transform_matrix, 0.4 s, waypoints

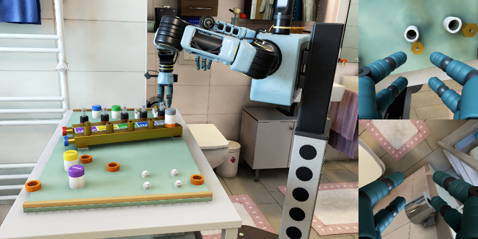R 473 -310 188, 0 0 -100, -1 100 0, 34, tips 18 -25 131, 19 25 131, -19 25 131, -19 -24 131. L 483 73 79, 0 0 -100, 40 -92 0, 27, tips 19 21 131, 19 -22 131, -19 -22 131, -19 22 131. Base. Camera -156 1220 432, 42 -85 -31, -89 -46 4
right matrix: -1.000 -0.009 0.003 0.473 -0.009 1.000 0.002 -0.310 -0.003 0.002 -1.000 0.188; gripper: 0.034; thumb: 0.018 -0.025 0.131; index: 0.019 0.025 0.131; middle: -0.019 0.025 0.131; ring: -0.019 -0.024 0.131
left matrix: 0.916 0.401 0.000 0.483 0.401 -0.916 0.002 0.073 0.000 -0.002 -1.000 0.079; gripper: 0.027; thumb: 0.019 0.021 0.131; index: 0.019 -0.022 0.131; middle: -0.019 -0.022 0.131; ring: -0.019 0.022 0.131
base: 0.000 0.000 0.000

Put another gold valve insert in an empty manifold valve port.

right matrix: -1.000 -0.009 0.003 0.473 -0.009 1.000 0.001 -0.310 -0.003 0.001 -1.000 0.188; gripper: 0.033; middle: -0.019 0.024 0.131
left matrix: 0.741 0.672 -0.002 0.485 0.672 -0.741 0.005 0.069 0.002 -0.006 -1.000 0.054; ring: -0.019 0.021 0.131
